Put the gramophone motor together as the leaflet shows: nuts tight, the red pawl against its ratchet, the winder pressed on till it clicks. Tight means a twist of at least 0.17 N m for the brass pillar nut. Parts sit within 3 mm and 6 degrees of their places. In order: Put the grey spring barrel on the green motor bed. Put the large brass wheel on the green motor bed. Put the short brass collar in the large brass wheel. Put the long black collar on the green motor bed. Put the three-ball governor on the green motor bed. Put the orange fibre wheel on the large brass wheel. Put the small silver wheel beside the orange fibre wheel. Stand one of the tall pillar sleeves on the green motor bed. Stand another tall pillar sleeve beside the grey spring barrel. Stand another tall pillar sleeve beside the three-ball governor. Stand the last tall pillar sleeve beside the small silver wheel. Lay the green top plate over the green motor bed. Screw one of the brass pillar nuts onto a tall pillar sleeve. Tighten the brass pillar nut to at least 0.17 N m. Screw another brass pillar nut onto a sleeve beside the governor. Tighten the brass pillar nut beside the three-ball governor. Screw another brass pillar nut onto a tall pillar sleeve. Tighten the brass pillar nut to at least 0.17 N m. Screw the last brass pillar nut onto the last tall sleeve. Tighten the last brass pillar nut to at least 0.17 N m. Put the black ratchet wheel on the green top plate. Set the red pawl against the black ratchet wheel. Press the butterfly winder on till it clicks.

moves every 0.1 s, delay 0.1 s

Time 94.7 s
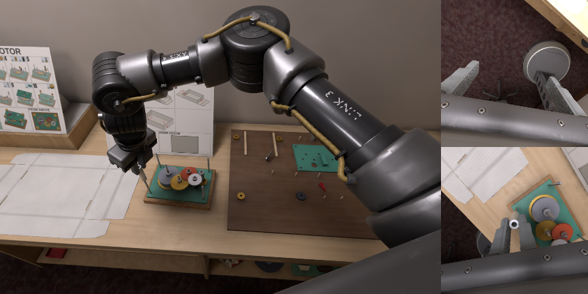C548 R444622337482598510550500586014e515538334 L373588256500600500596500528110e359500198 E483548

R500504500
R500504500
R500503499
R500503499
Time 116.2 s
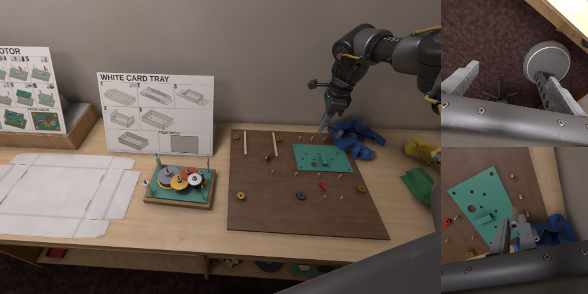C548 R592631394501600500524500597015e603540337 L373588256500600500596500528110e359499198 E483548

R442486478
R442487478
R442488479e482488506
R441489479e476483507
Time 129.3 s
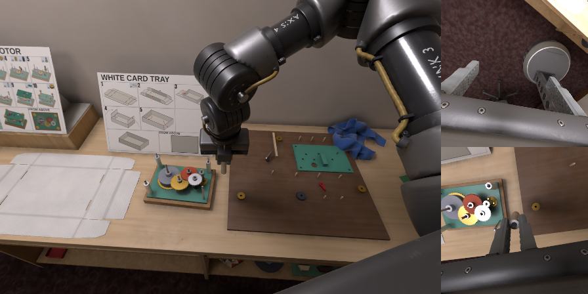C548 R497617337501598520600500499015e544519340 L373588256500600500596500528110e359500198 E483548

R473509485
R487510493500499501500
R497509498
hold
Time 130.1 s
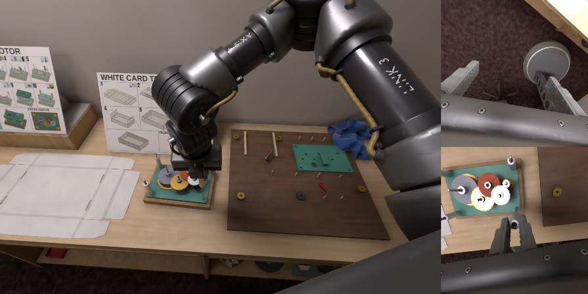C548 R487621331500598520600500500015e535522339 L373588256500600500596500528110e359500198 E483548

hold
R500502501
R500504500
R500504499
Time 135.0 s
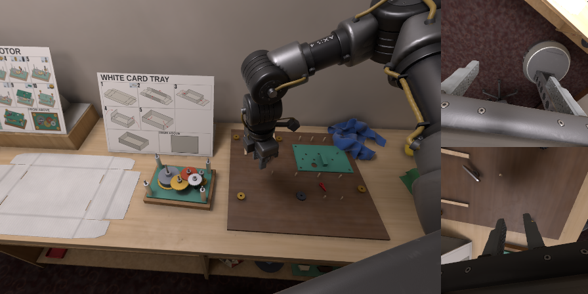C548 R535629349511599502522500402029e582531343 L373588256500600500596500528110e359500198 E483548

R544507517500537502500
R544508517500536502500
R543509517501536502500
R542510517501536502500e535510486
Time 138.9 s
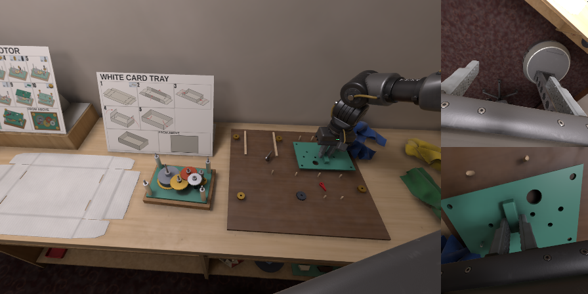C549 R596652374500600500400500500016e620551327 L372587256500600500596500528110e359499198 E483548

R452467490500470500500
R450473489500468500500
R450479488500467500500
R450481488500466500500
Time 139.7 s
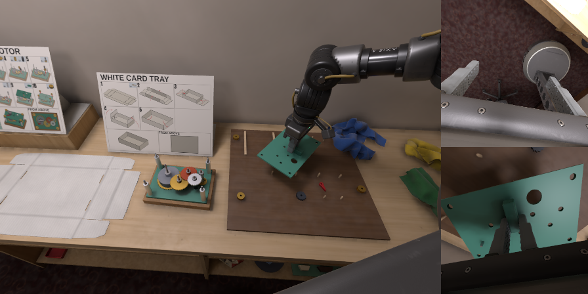C548 R556634366500600501440501420016e602538337 L373588256500600500596500528110e359499198 E483548

R448488486500465500500
R448489487500465500500e457489513
R448490487500466500500e455488511
R448490487500466500500e455489509
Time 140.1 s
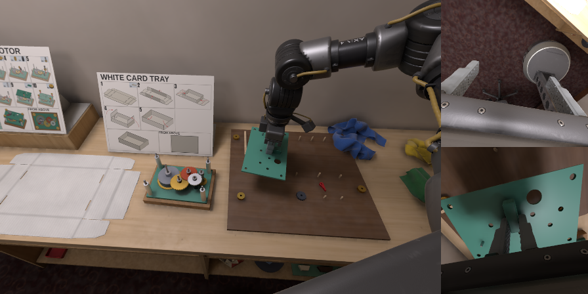C548 R535629360500600500485500401016e584533343 L373588256500600500596500528110e359499198 E483548

R448490488500466501500e455490506
R448491488500465501500e453490504
R448493489500465500500e451491502
R448494489500465500500e450493500
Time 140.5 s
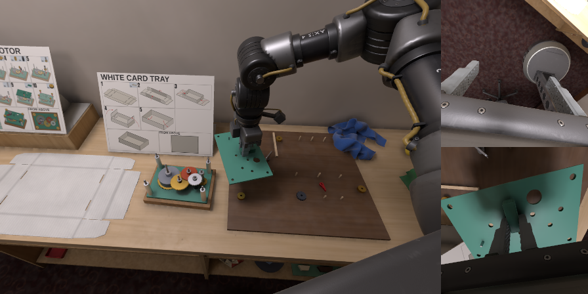C548 R514626356500600500535500406016e565530345 L373588256500600500596500528110e359499198 E483548

R447494490500465501500e450494497
R447495490500465501500e450494494
R447496491500465500500e448495491
R448498492500465500500e448497488
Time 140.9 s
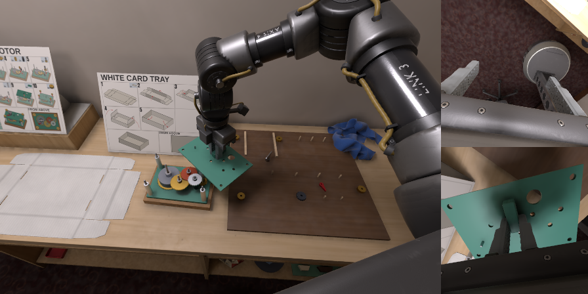C548 R492625352500600500575500434016e544528343 L373588256500600500596500528110e359500198 E483548

R448500493500465501500e449499486
R454503495501469501500e455500485
R463505496501474501500
R476508497500483501500
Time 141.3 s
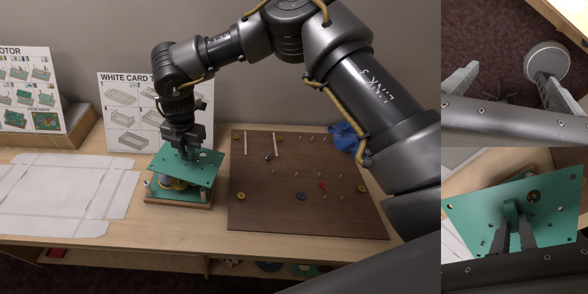C548 R472626349500600500597500476016e525528337 L373588256500600500596500528110e359499198 E483548

R489509499500492501500
R498508500
hold
hold
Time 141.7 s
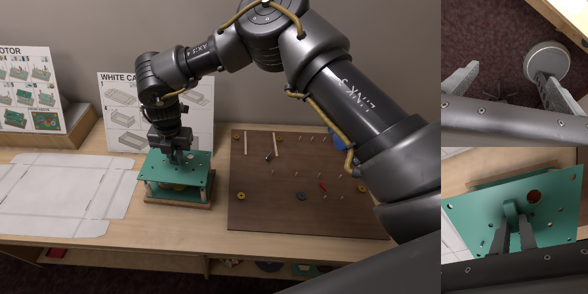C548 R467629349499600500599501487016e522530336 L373588256500600500596500528110e359499198 E483548

hold
hold
R500499500500500499500
hold
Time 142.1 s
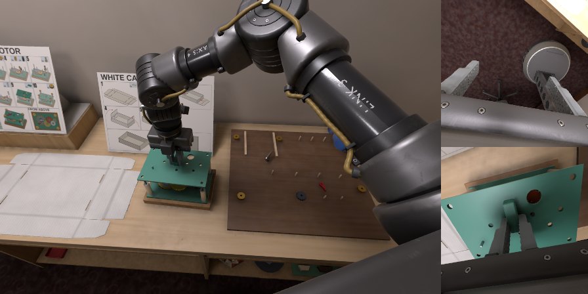C548 R468629349499600500599501487016e522530336 L373588256500600500596500528110e359500198 E483548

R501501500
R501502499
R501503499
R500503500
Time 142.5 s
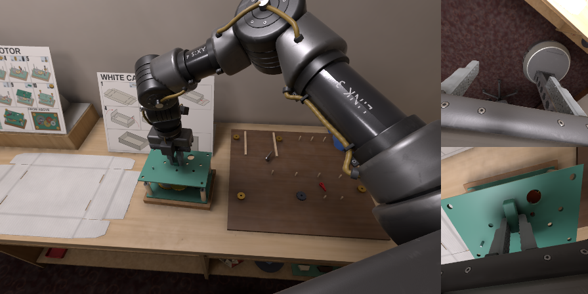C548 R468630349500600500599500487016e521531336 L373588256500600500596500528110e359500198 E483548

R500502500
R500502500
R500502499
R500503499
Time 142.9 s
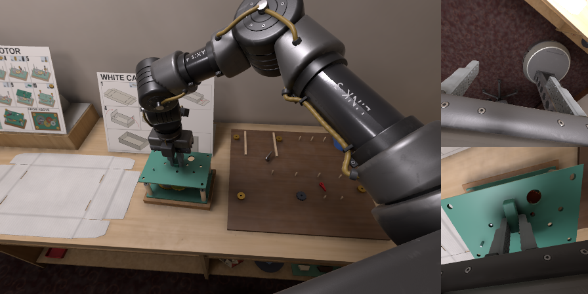C548 R468632349500600500599500487016e521532336 L373588256500600500596500528110e359500198 E483548

R500504499
R500505500
R500505500
R500505500
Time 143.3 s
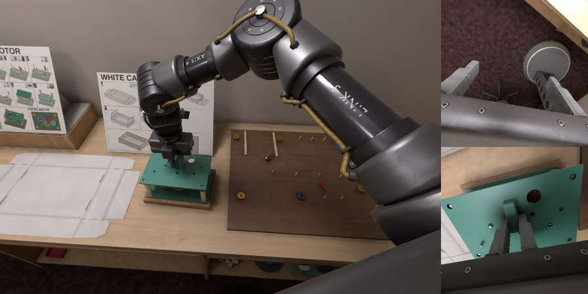C548 R468634349500600500599500487016e520534337 L373588256500600500596500528110e359500198 E483548

R501505499
R501504499
R501503500
R500502500
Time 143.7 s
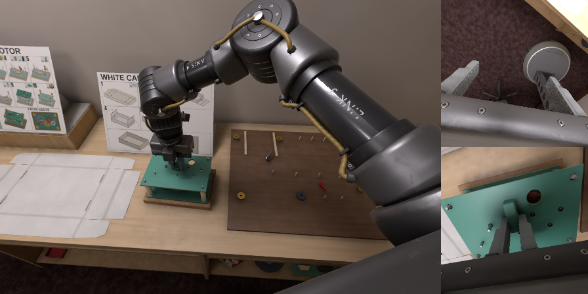C548 R468637349500600500599500487016e520536337 L373588256500600500596500528110e359500198 E483548

R500501500
R500500500
hold
hold
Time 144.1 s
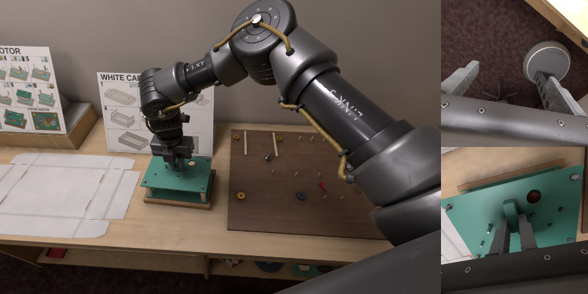C548 R468637349500600500599500487016e520536337 L373588256500600500596500528110e359500198 E483548

R501501500500500500510
R501501500500500500507
hold
hold
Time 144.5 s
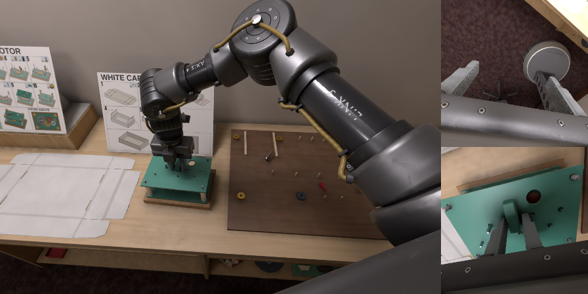C548 R468638349500600500599500487022e520537337 L373588256500600500596500528110e359500198 E483548

R500497500
R500488499
R500479499
R501473499
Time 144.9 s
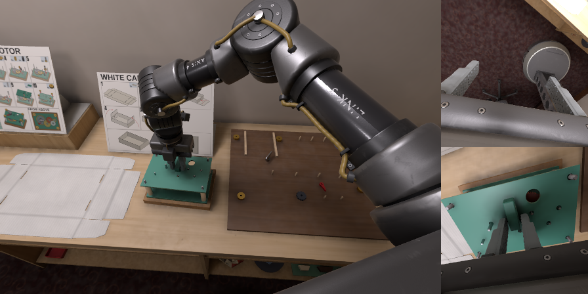C548 R468633349500600500599500487023e521534337 L373588256500600500596500528110e359500198 E483548

R508474498500492500500
R525482494500474500500
R539493491500459500500e531475505
R543502490500456500500
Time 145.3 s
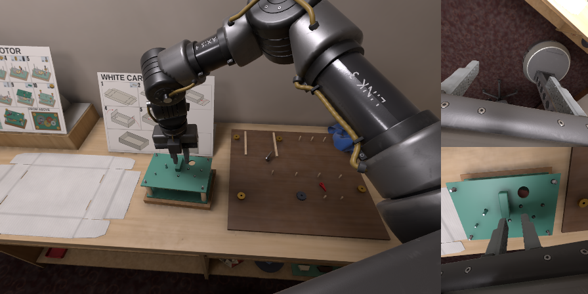C548 R476626347500600500598500519023e529524338 L373588256500600500596500528110e359500198 E483548

R542508489500457500500e532491508
R539512489499459500500e531502510
R538515490499460500500e530506510
R537517490500460500500e532514511
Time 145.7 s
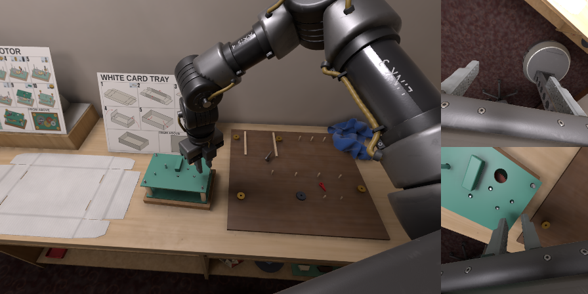C548 R492631342500600500571500570023e542523341 L373588256500600500596500528110e359500198 E483548

R538519490500460500500e533518511
R538522490500461500500e532522510
R537524491500461500500e532524509
R535527491500463500500e532530508
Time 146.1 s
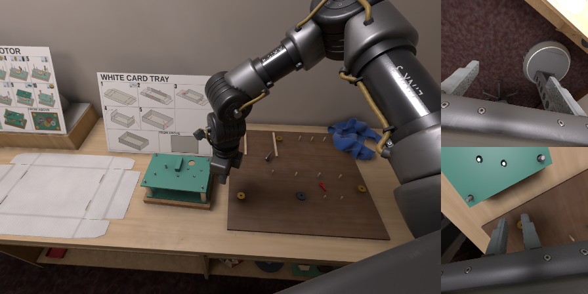C548 R508639338500600500522500597023e555531345 L373588256500600500596500528110e359500198 E483548

R530528492500468500500e531534507
R523526494500476499500e523532505
R514521496500485500500
R506516498500493500500
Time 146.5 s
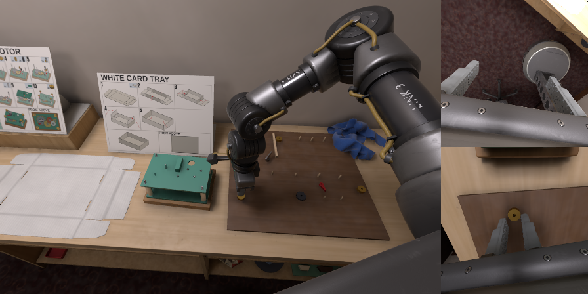C548 R517650335500600500487500599023e565544347 L373588256500600500596500528110e359500198 E483548

R501511500
R500506500
hold
hold
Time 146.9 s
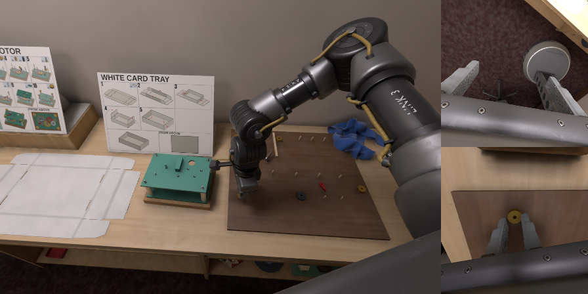C548 R518653336500600500485500599023e565546347 L373588256500600500596500528110e359500198 E483548

R501499500500500500515
hold
R500500500
hold
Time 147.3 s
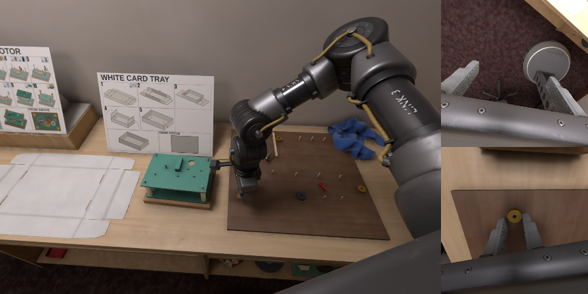C548 R518653336500600500485500599038e565546347 L373588256500600500596500528110e359500198 E483548

hold
R500506500
R501514500e500517501
R501517500e502521501
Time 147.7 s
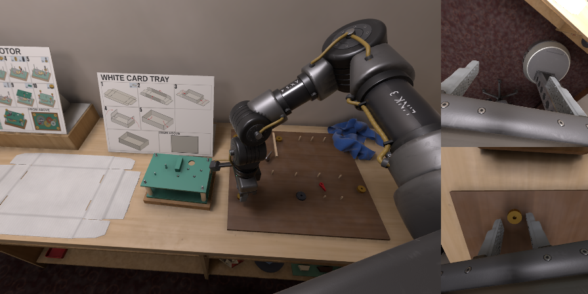C548 R518656336500600500485500599038e565549348 L373588256500600500596500528110e359500199 E483548

R501515500e503520499
R500510500e503513500
Re502505500
hold
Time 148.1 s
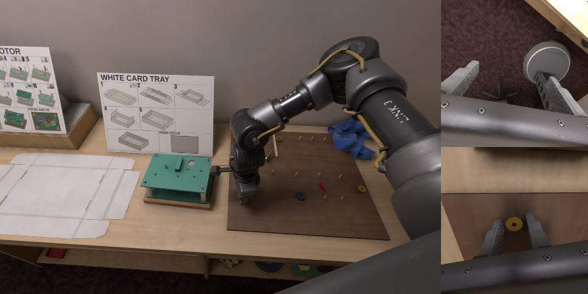C548 R518659336500600500485500599038e566554347 L373587256500600500596500528110e359499198 E483548

hold
hold
R500500500500500500462
hold
hold
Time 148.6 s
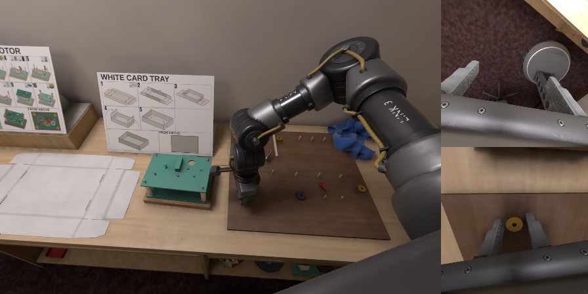C548 R518659336500600500485500599031e566554347 L373588256500600500596500528110e359499198 E483548

hold
hold
hold
R500496500
R500488500
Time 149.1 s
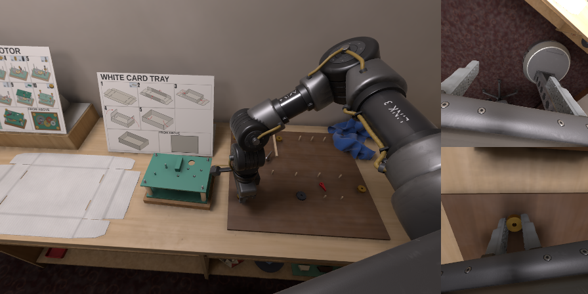C548 R518659336500600500485500599022e566554347 L373588256500600500596500528110e359499198 E483548

R496476500500498500500
R489462500500495500500
R480454500500492499500
R469454500500488499500
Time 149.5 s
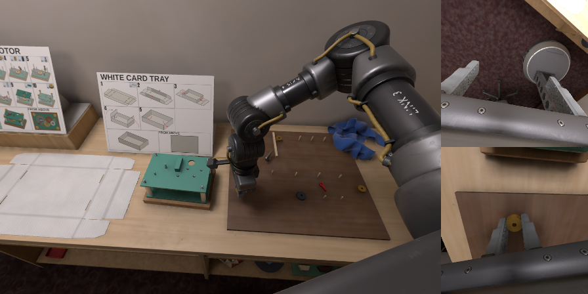C548 R514645336500600500479500598022e564543347 L373587256500600500596500528110e359499198 E483548

R460459500500485500500
R453465500500482500500
R450472500499480500500e456476491
R447478501500479500500
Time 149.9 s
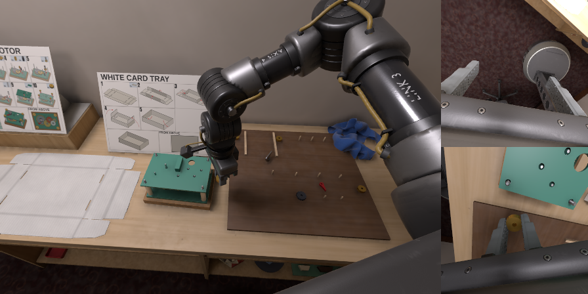C548 R496631336500600500455500590022e548532345 L373588256500600500596500528110e359499198 E483548

R445482501500478500500
R444486500500477500500
R444490500500478501500
R444494501500478501500
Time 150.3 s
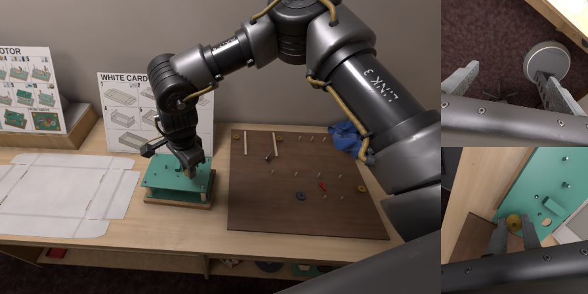C548 R473625336500600499430501571022e528528338 L373588256500600500596500528110e359500198 E483548

R444498501500478501500
R445502501501478500500
R451507500501480500500
R461511500501484501500
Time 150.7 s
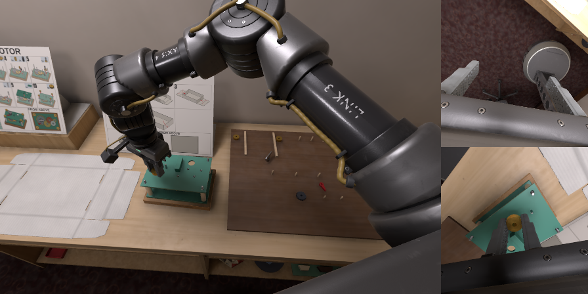C548 R451625337501600499412501547022e507530328 L373588256500600500596500528110e359499198 E483548

R475514500500490501500
R489514501500495501500
R498511501
hold
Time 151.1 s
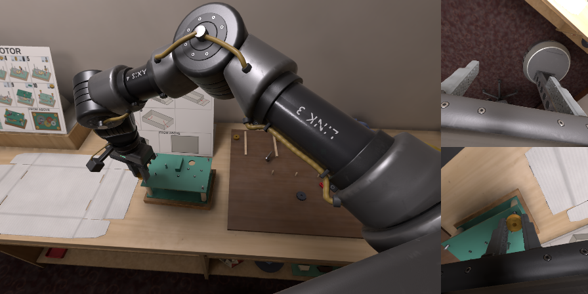C548 R444630337500600500407500538022e500535323 L373588256500600500596500528110e359500198 E483548

R500501500
hold
hold
hold
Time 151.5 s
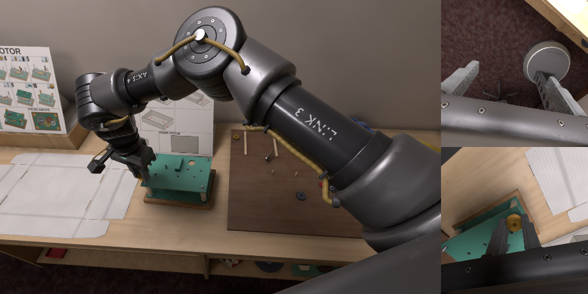C548 R444631337500600500407500538022e500535323 L373588256500600500596500528110e359500198 E483548

hold
R501501500
R501503500
R501505500
R500505500
R500506500
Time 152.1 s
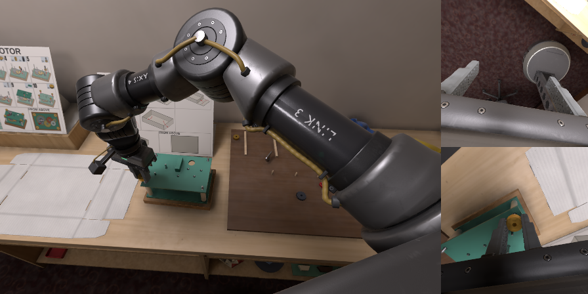C548 R444632337500600500407500538022e500537324 L373588256500600500596500528110e359500198 E483548

R500505500
R501504500
R501502500
R500502500
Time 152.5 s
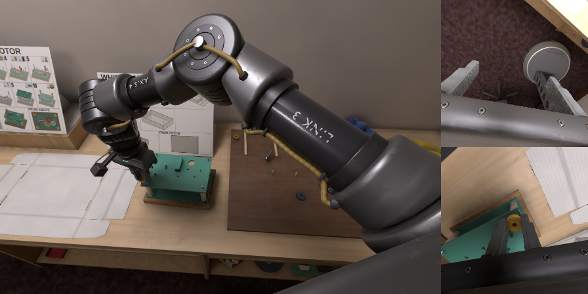C548 R444634337500600500407500538022e500538324 L373588256500600500596500528110e359500198 E483548

R500503500
R500504500
R500504500
hold
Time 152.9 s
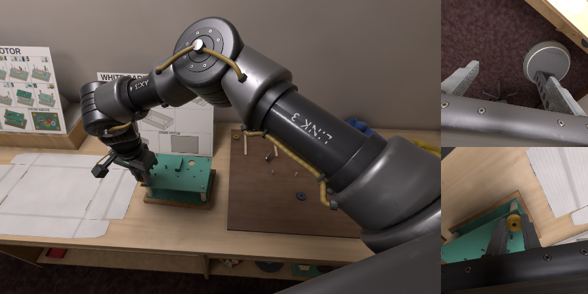C548 R444636337500600500407500538022e499539324 L373588256500600500596500528110e359500198 E483548

R500501500
hold
hold
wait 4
R500500500500524500500
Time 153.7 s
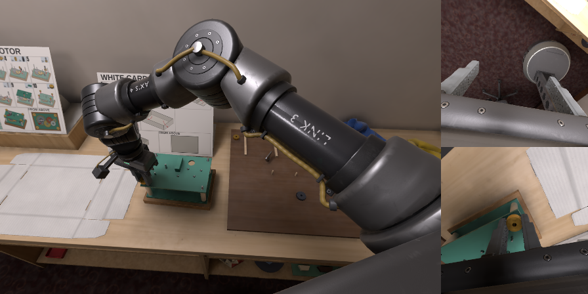C548 R444636337500600500407500538022e499539324 L373588256500600500596500528110e359500198 E483548

R500500500500549500500
R500500500500561500500
R500500500500562500500
R500500500500562500500
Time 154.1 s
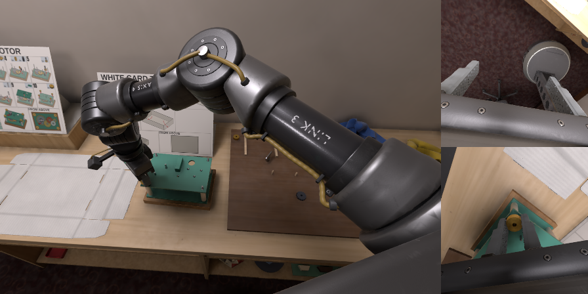C548 R444636337500600500449500586022e500545325 L373588256500600500596500528110e359500198 E483548

R500500500500562500500e502510503
R500500500500562500500e501503501
R500500500500563500500e500501500
R500500500500563500500e500502499
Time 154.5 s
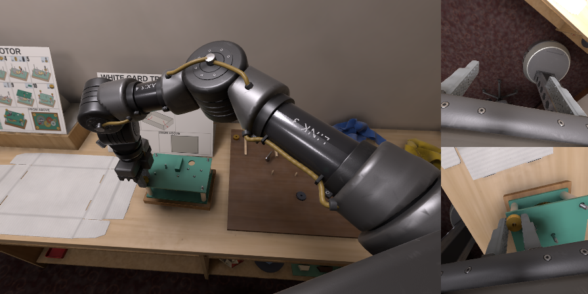C548 R444636337500600500534500594022e501547326 L373587256500600500596500528110e359499198 E483548

R500500500499562500500e500499499
R500500500499561500500e500500499
R500500500500562499500e498500499
R500500500500562500500e501501501
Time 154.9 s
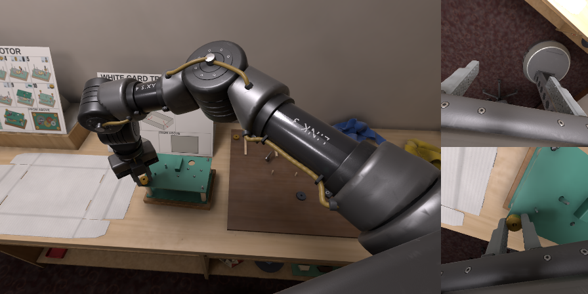C548 R444636337500600500594500534022e501548326 L373588256500600500596500528110e359500198 E483548

R500500500500562500500e500500499
R501500500500562499500e499500500
R501500500500562500500e499500500
R501500500500562500500e499500499 Le500501500
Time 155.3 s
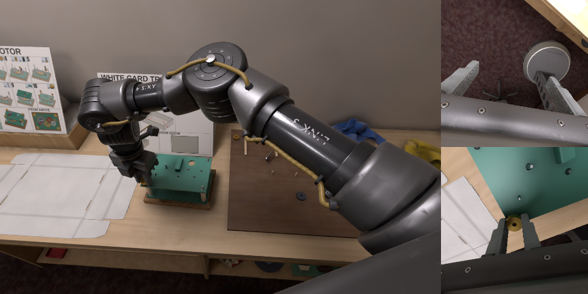C548 R444637337500600500586500449022e501548326 L373588256500600500596500528110e359499199 E483548

R501500500499563499500e499500500
R501500500499563500500e501501500
R501500500500562500500e500499499
R501500500499562500500e500499499
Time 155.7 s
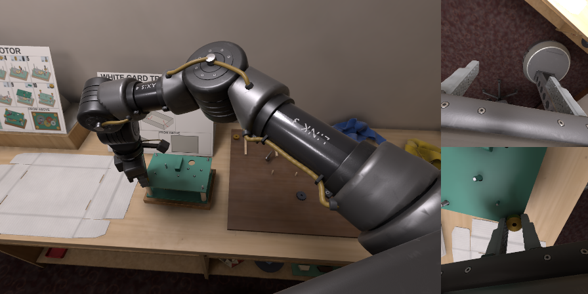C548 R444636337499600500515500401022e501547326 L373588256500600500596500528110e359499198 E483548

R501500500499562500500e499501499 Le500500500
R501500500499562499500e499502500
R501500500500558500500
R501500500500537500500
